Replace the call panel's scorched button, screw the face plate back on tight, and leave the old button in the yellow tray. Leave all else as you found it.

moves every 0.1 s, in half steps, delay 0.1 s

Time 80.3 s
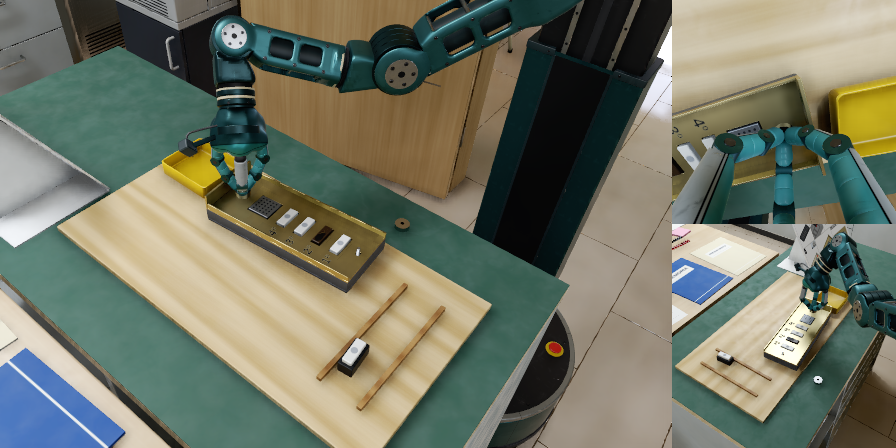C544 R466668444499600501489499599003t500490652i509505652m491505652e531623467

R504470501498618499500
R507476497497598501500t500501500i500500499m500500499
R505488496497552501500
hold
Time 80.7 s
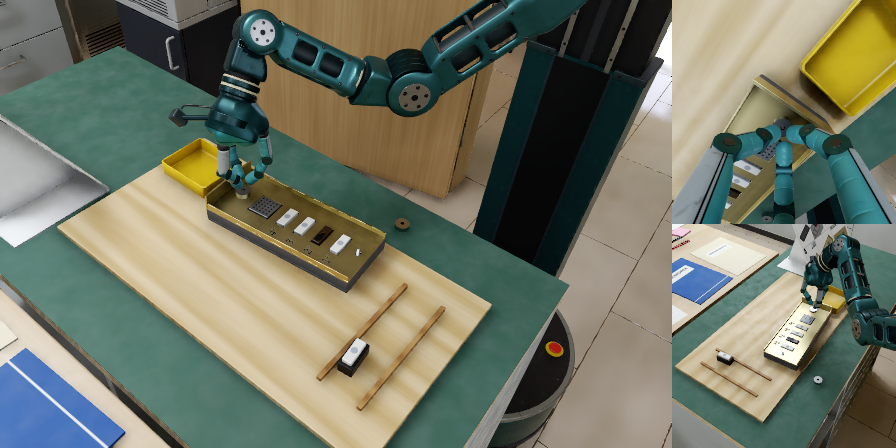C544 R467664444500600500556500583007t500488653i510506653m490506653e537631466

hold
hold
hold
hold
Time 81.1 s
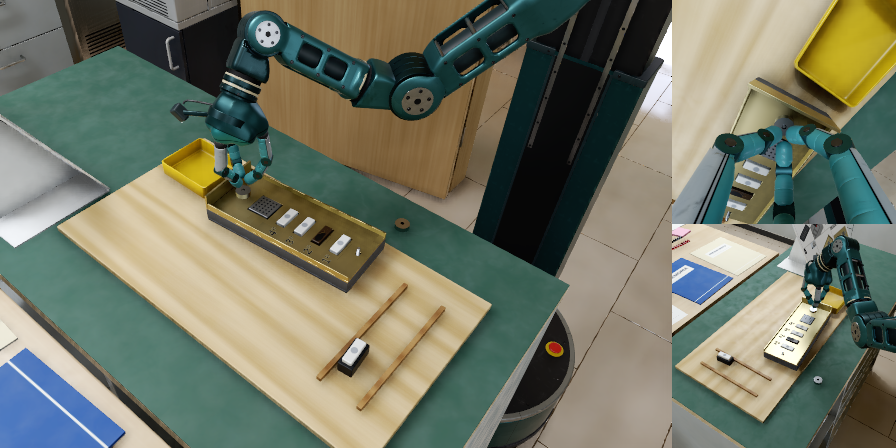C544 R466664444500600500558500582006t500489653i510506652m490506652e537631466

R503498499
R502500501
hold
hold
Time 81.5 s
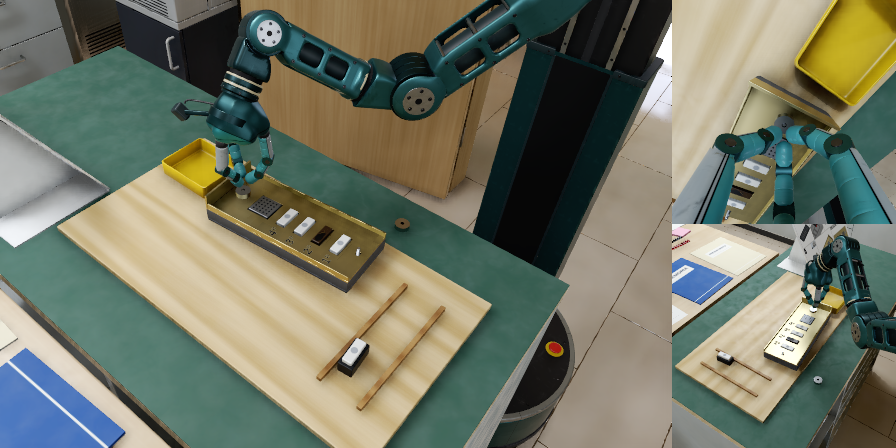C544 R467664444500600500557500582006t500489653i510506652m490506652e538631466

hold
R500522500503550499500
R498542499503584499500
R499546497502526501500
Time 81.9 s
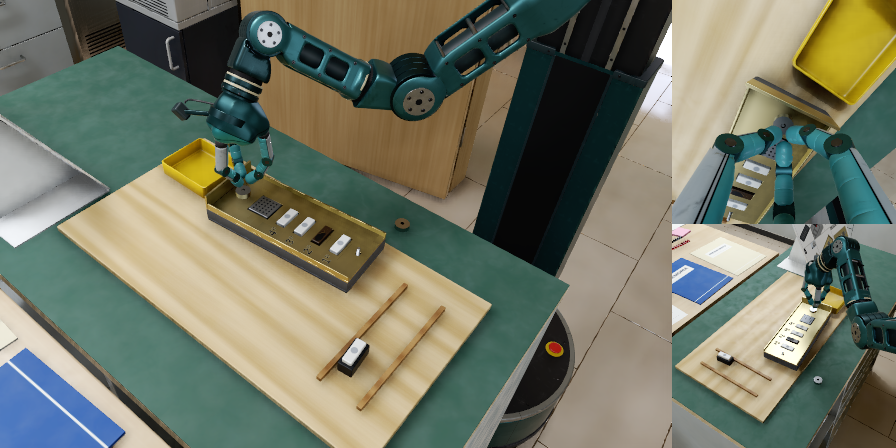C544 R467666444501600501573499568006t500489653i510506652m490506652e541634464

R498530499502436501500
R502526501501384498500m500500501
R501526503501372496500t500497501
R501526503501372496500t500496501i501500501
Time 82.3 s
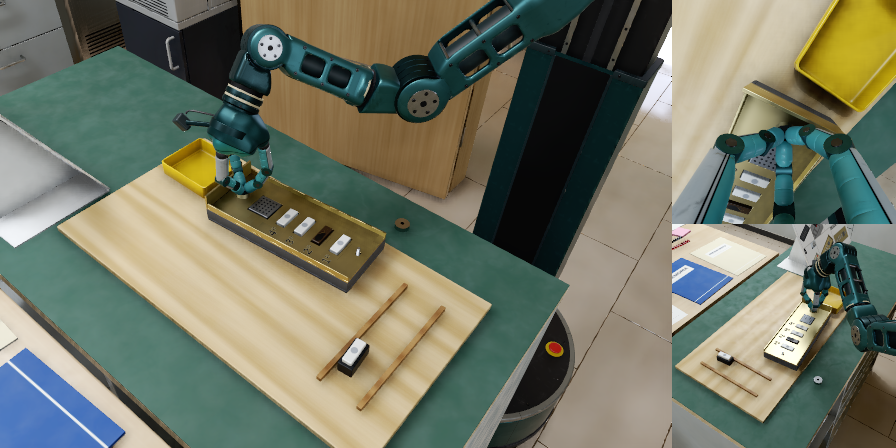C544 R466668444499600501540500592003t500491651i509505652m491505651e535628466

R502522501501386498500t500496502
R502506501499466497500t500495502i502501502m498501502
R502488501499554497500t500495503m497502503
R502476501499606497500i502501502
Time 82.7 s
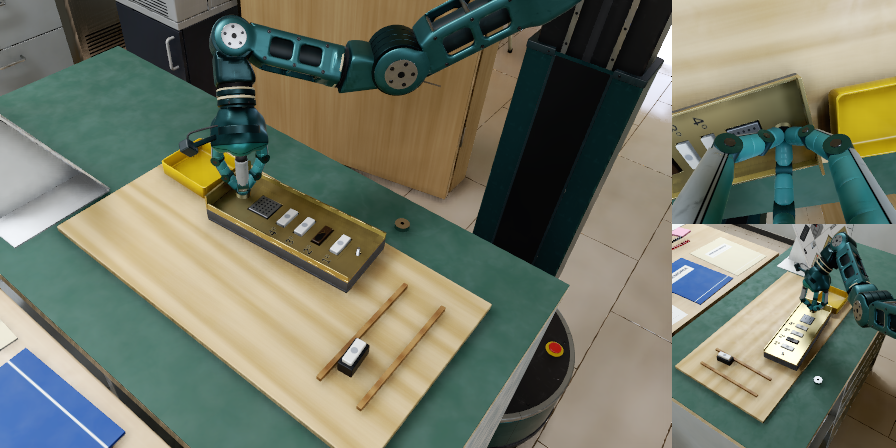C544 R466668444499600501493499600004t500489652i509505652m492505652e531623467

R503474499500622500500t500499501m499501501
R506498499500626500500t500502499i500500499m500500499
R504528498500620500500
R499540497500546500500t500502499
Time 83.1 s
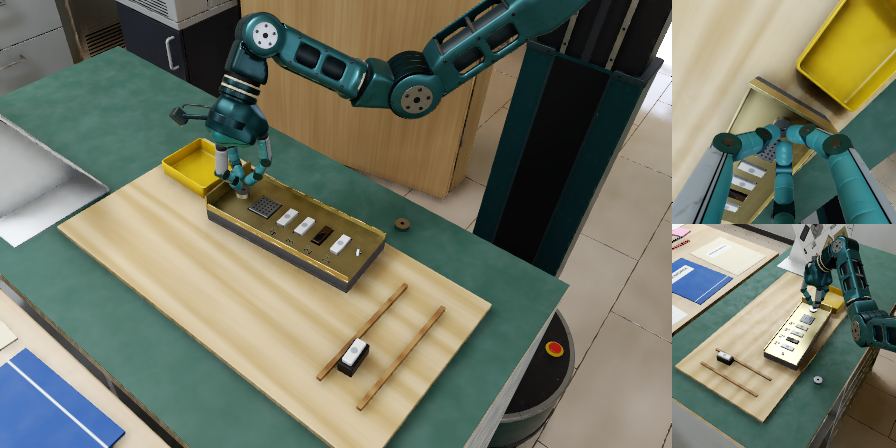C544 R467666444501600500571499571007t500487653i510506653m490506653e540634464

R498532499502450501500
R501526503503390499500i500500501
R501526503501374498500
R501526503501370496500t500498502
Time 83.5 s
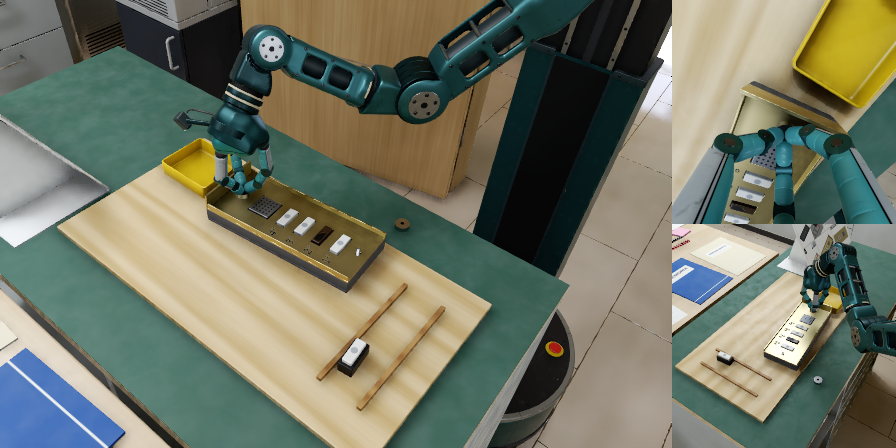C544 R466668444499600501544500590003t500490651i509505651m491505651e536629466

R501524503501376496500t500497502i502501502
R502510501499446497500i503502502m498501502
R502490504499538497500
R503478502499600497500t500496502i504502502m498501502
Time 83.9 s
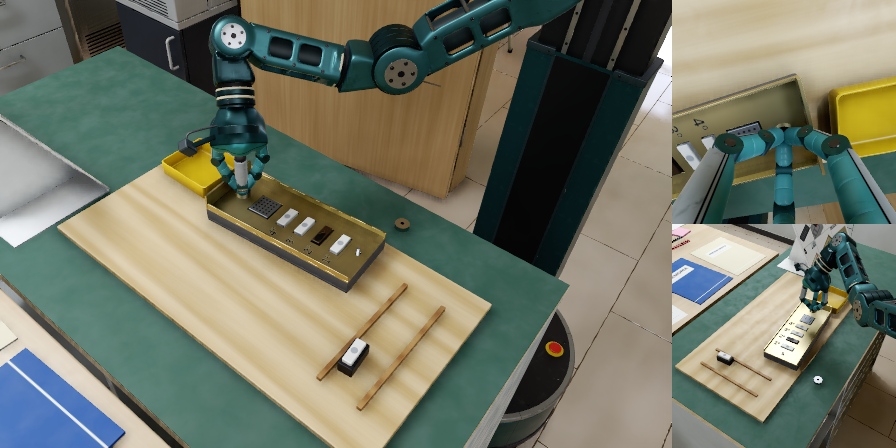C544 R466668444499600501490499600003t500490652i508505652m491505652e531623467

R503474499500620500500i502501501
R506494499500624500500t500501500i500500499
R504524498500624500500m501500499
R499538497500564500500
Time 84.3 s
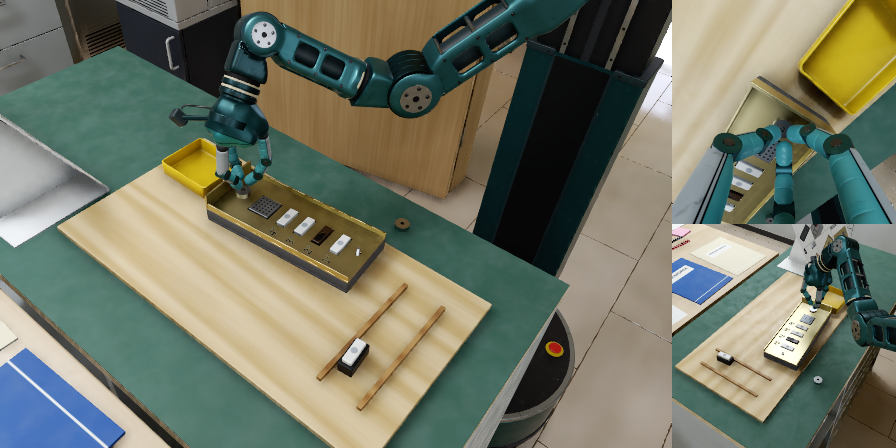C544 R467666444500600501567499574008t500488653i510506653m489506653e540633464

R499534497500468500500
R502526501501400498500
R503526502501374498500t500497501i500500501
R502526504502370497500t500496501
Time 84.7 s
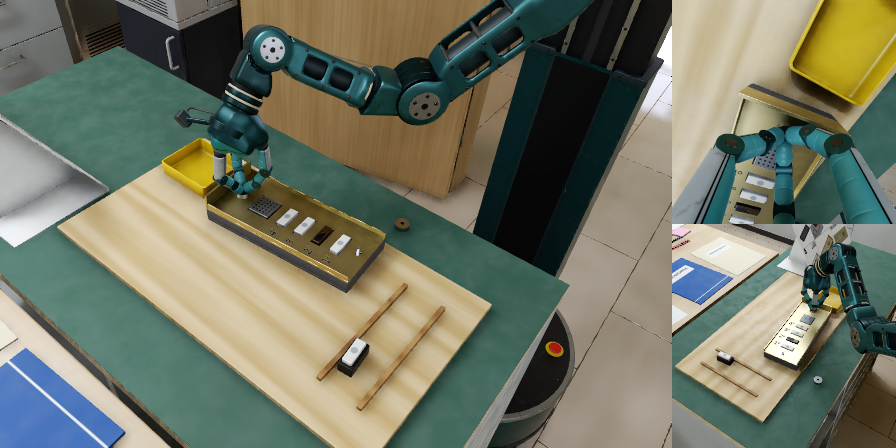C544 R466668444498600501548500588003t500491651i509505652m491505651e536629466

R502526504502370497500t500496502m498501502
R503514502501428496500t500496502i502501502
R503494502499520494500t500496503
R503480502501590496500t500495503i503502502m496502503
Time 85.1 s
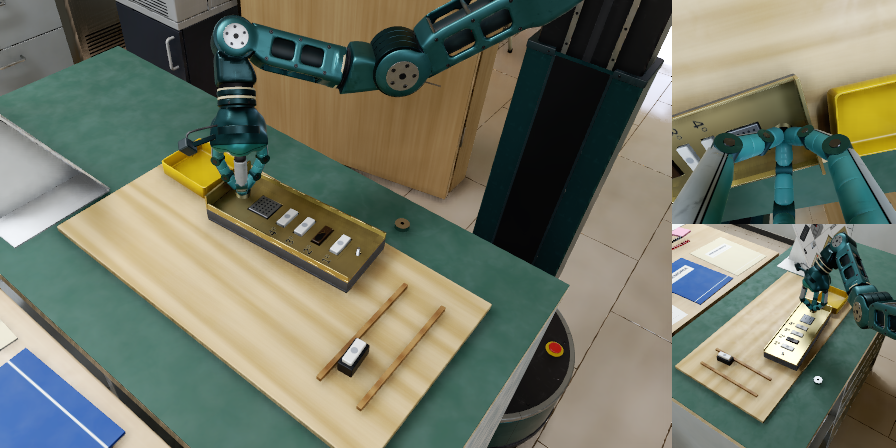C544 R466668444498600501487499599002t500490651i508505652m492505652e530622467

R503474499498618499500
R507488497500624500500t500501500i500500499m500500499
R506518499500626500500t500502499
R502536497499582502500t500502499
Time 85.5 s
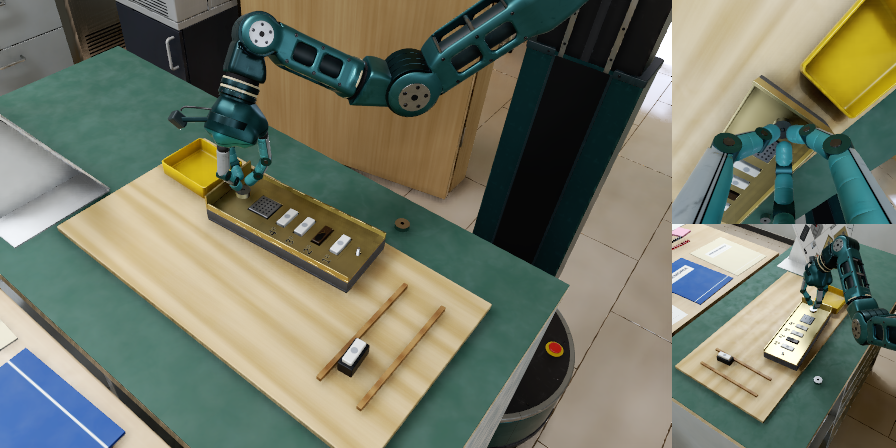C544 R467665444500600501564499577008t500487654i510506653m489506653e539633465

R499536497500488500500
R500528500501410498500
R502526504502376497500i501500501
R502526504502370497500m499500501
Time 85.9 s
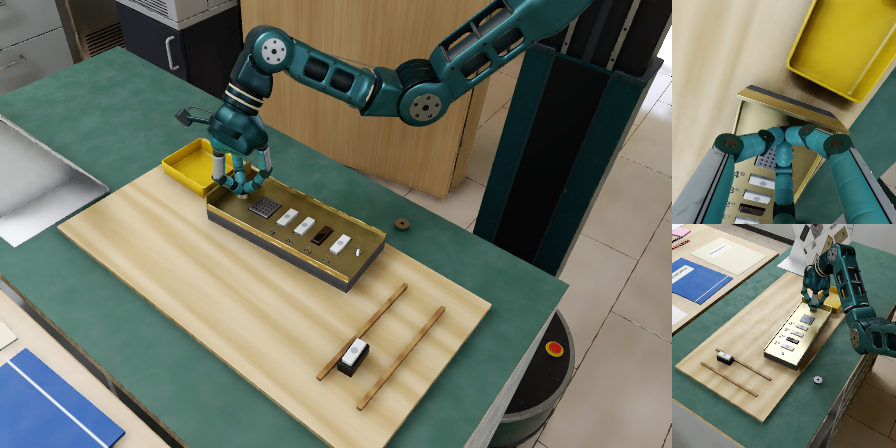C544 R466668444498600501552500585003t500491651i509505651m491505651e537630466

R503526502501370496500t500497502m499501502
R503516502501412496500i502501502
R505498503499502494500t500496502
R505482503501578496500t500495503i503502502m497502503
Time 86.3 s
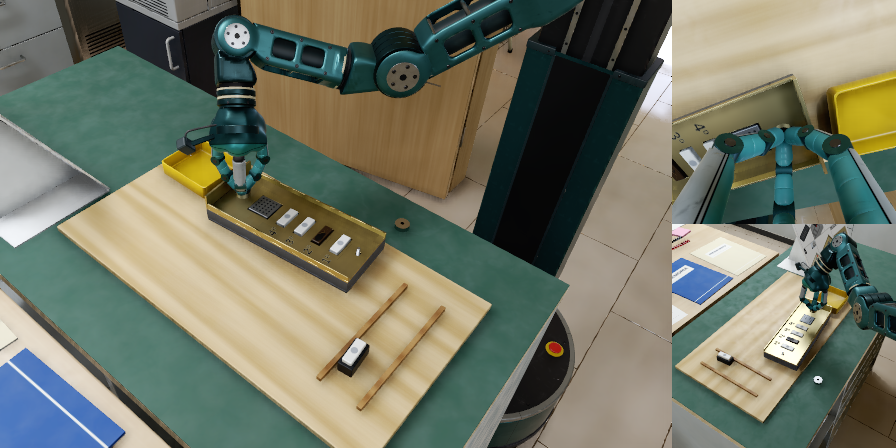C544 R466668444498600501485499599002t500490652i508505652m492505652e530622467

R504476501499614497500
R504482498500624500500t500501500i501500500m499500500
R504512498500626500500
R502534497499598502500i499499499
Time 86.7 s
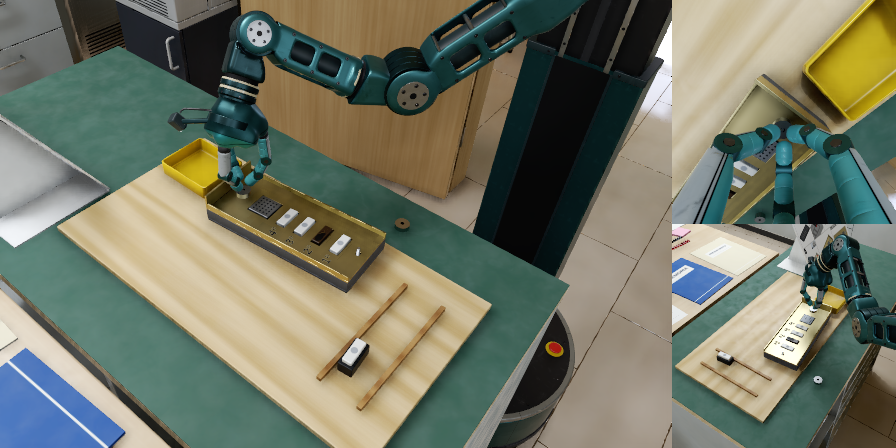C544 R466665444500600501561499579008t500487654i511506653m489506654e539632465

R501538498500508500500t500501499m501500499
R500528500500422500500
R501528503502378497500
R503526502502370497500t500498501
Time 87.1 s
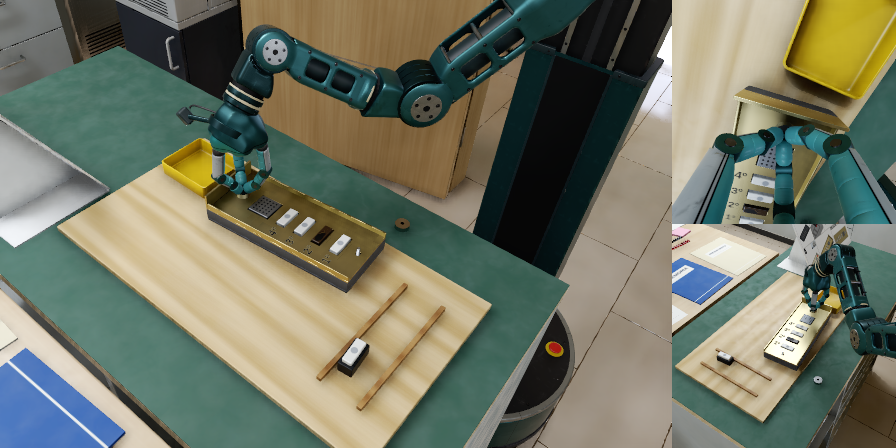C544 R466668444498600500556501583003t500490651i508505651m492505651e537630466

R502526501502370497500m498501502
R503520502501398496500t500497502i502501502
R503502502499482494500i503502502m497502502
R502484504501566496500t500496503
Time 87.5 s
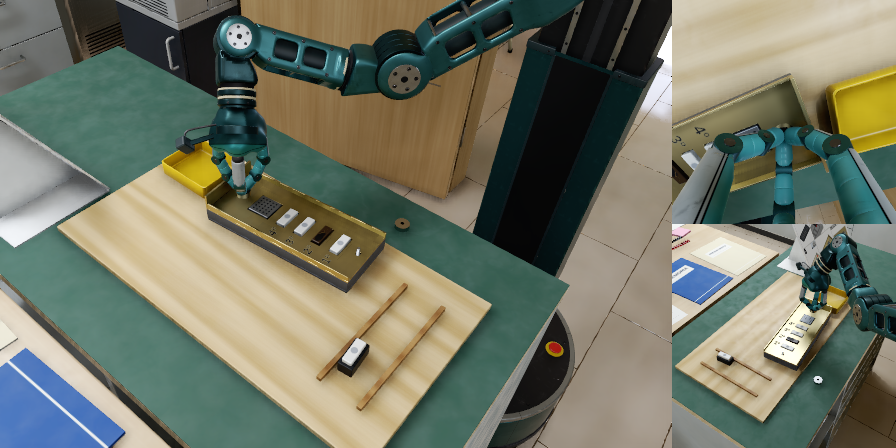C544 R466668444498600501484499599002t500491651i508505652m492505651e529621467

R503474502499612497500t500496502m497502502
R506470499497614501500t500499500i501500500m499500500
R507482497499576502500t500501499i499500499
Rt500502499m501499499
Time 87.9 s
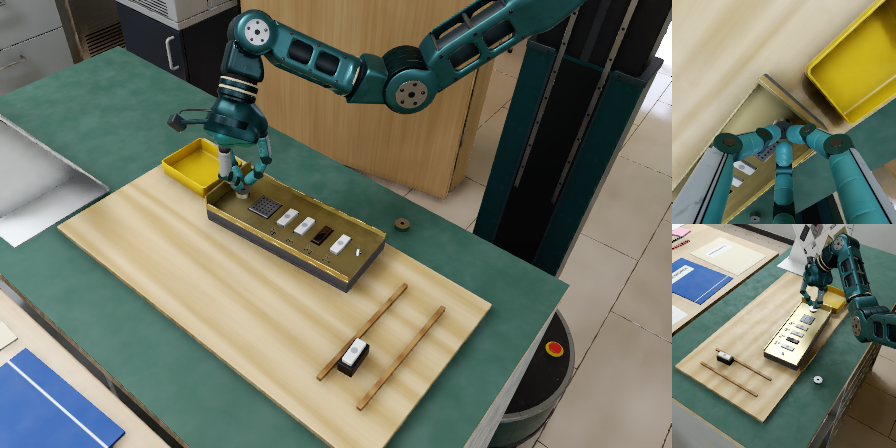C544 R466664444500600500553500585008t500487653i511506653m489506653e537631466

hold
R497502501500500500500
hold
R502502501500508500500
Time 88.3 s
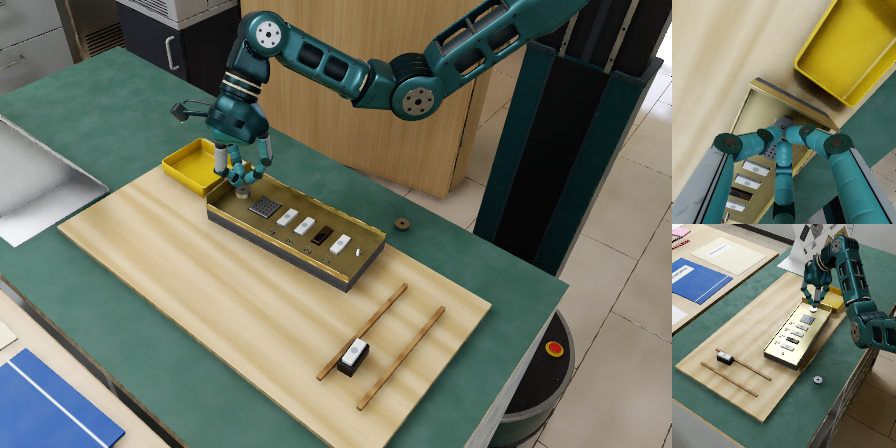C544 R466664444500600501558500582006t500489652i510506652m490506652e537631465

R502522501498550499500
R500542500498578499500
R501542498498520499500
R501528498500434500500
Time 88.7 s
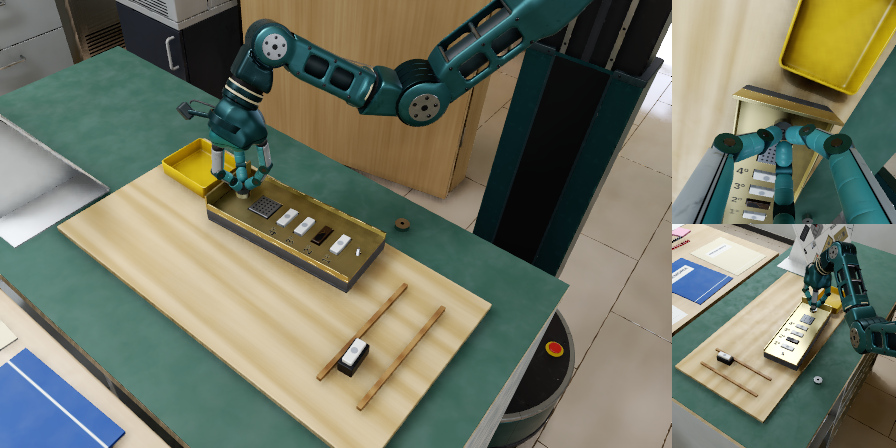C544 R466668444500600500581500558005t500490652i510506652m491505652e541634464

R502526501501384498500
R502526501501372498500t500498501i501500501m499501501
R501526503501372498500t500497502i501501502
R502522501499386497500m498501502
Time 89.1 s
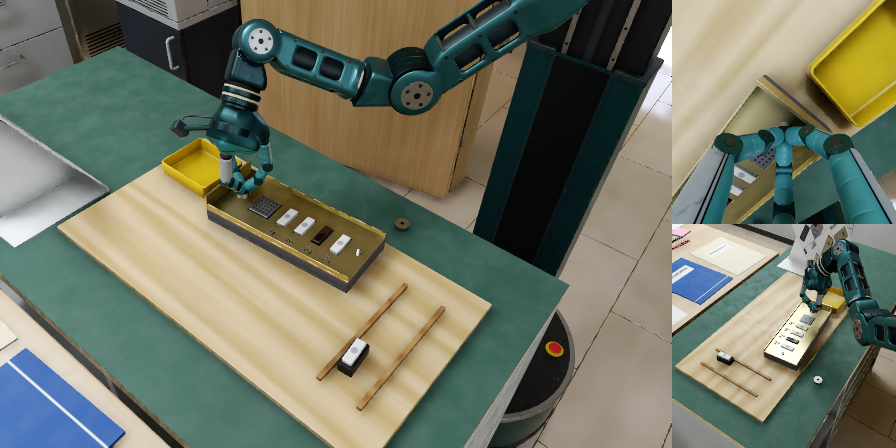C544 R466668444499600500518500598003t500491651i508505651m491505651e532624467

R502506501501462496500
R502488501501548496500t500496502i503502502
R502478501499602497500t500496502m497502502
R503474499500620500500t500499501m499501501
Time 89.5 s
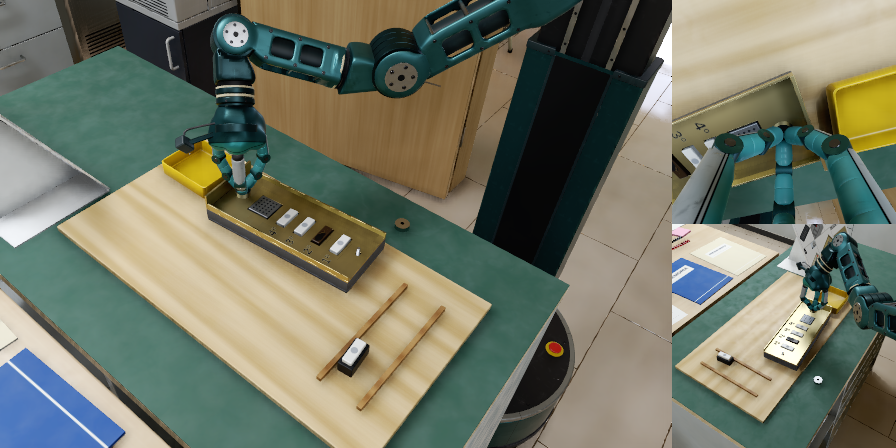C544 R466667444500600501510499599007t500488653i510506653m490506653e533626467

R506496499500626500500t500501500i500500499m500500499
R504526498499624502500t500502499
R501540498499556502500
R498534499500460500500
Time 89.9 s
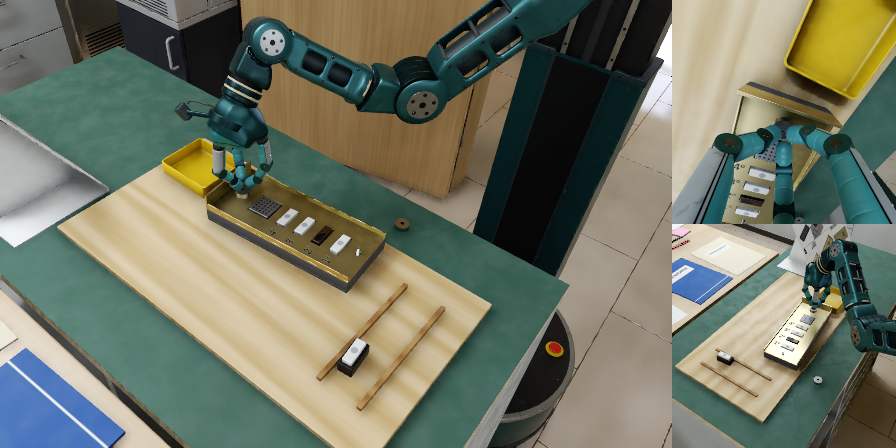C544 R466668444500600499581500559006t500489653i510506652m490506652e541635464

R502526501501394498500i500500501m500500501
R502526501502372497500t500498501
R502526501502370497500
R501526503502372497500t500497502i502501502
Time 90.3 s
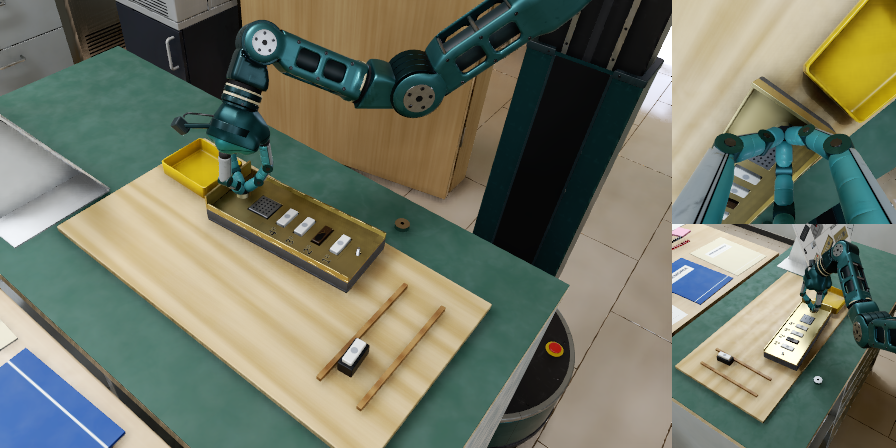C544 R466668444499600500525500597003t500490651i508505651m491505651e533625467

R502512501499436497500m498501502
R503494502498526496500t500496502
R503480502499592497500t500496502i504502502m497502502
R503474499498616499500
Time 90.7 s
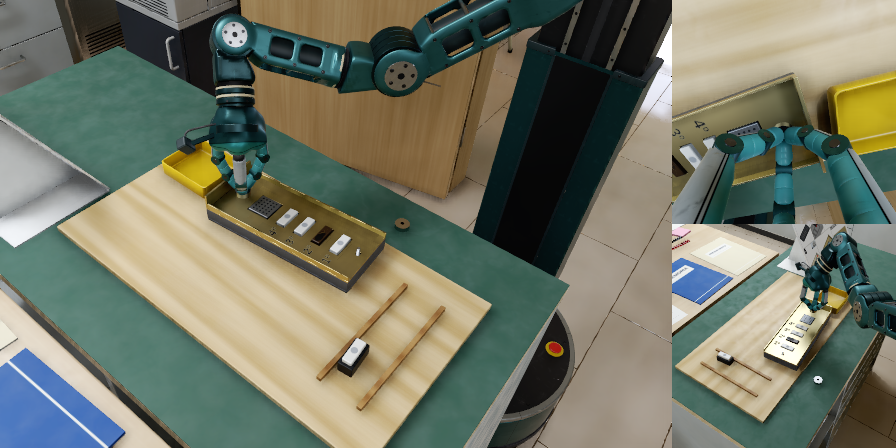C544 R466668444500600500505500600006t500488653i510506653m490506653e533625467

R504488498500624500500t500501500i500500499m500500499
R504518498500626500500m501500499
R502536497500582500500
R501536498500488500500
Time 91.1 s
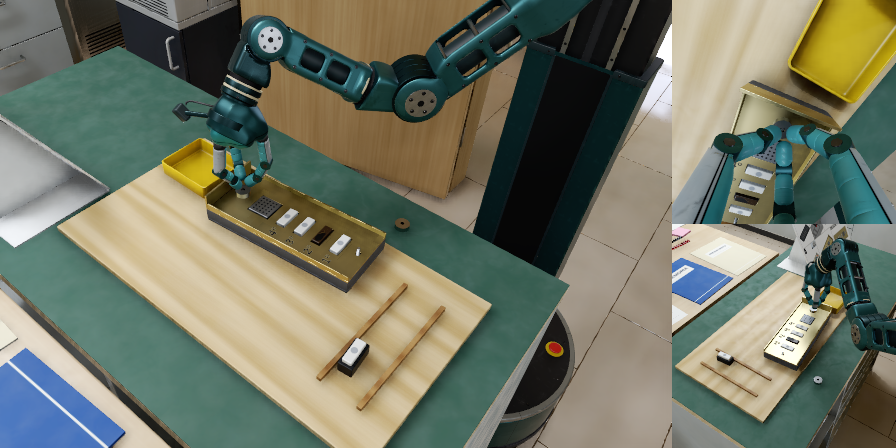C544 R466667444500600500578500562007t500488653i510506652m490506652e541634464

R501526503501410498500
R502526504501376498500
R502526504502370497500
R502526501502368497500t500497501i501501501m499501501
